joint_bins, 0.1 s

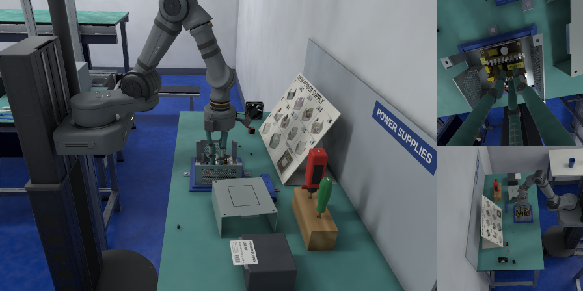R joints -17 37 22 133 -8 30 123, 462 -49 65, 0 0 -100, 49 -87 0, 20. Torso joints 774. Base. Camera 400 -1067 688, 5 87 -48, 100 -4 3

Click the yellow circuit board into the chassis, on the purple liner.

128 128 126 128 127 130 127 24 128 128 128 128
